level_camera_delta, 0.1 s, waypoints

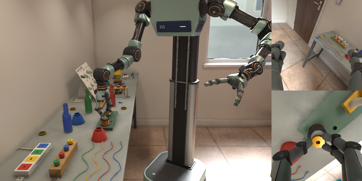R -195 482 1172, 0 100 3, 70 -2 72, 18, tips 0 -17 145, 12 19 147, -12 17 146. L 367 277 887, -79 29 -54, -61 -32 73, 126, tips 0 75 145, 12 -74 147, -12 -74 147. Base. Camera 577, -1 28 96, 100 2 0

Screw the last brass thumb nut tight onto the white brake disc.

R500503500498500499485t500514494i500488496m500489496 L500500500 B500500500
